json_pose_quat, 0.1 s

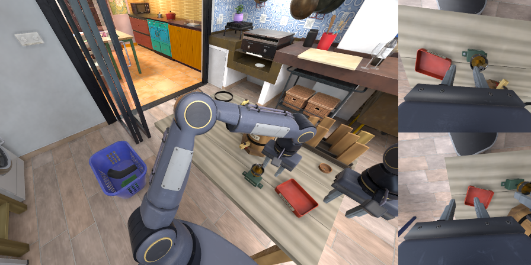R 377 -234 209, 0 0 -100, 30 96 0, 44. L 456 -52 146, 0 0 -100, 29 96 0, 42. Base. Camera 43 40 657, 62 36 -70, 50 -86 0
{"right": {"position": [0.377, -0.234, 0.209], "rotation": [0.001, -0.149, -0.989, -0.002], "gripper": 0.044}, "left": {"position": [0.456, -0.052, 0.146], "rotation": [0.001, -0.148, -0.989, -0.001], "gripper": 0.042}, "base": [0.000, 0.000, 0.000]}

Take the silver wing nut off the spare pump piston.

{"right": {"position": [0.377, -0.234, 0.210]}, "left": {"position": [0.475, -0.048, 0.145], "rotation": [0.000, -0.148, -0.989, 0.000]}}
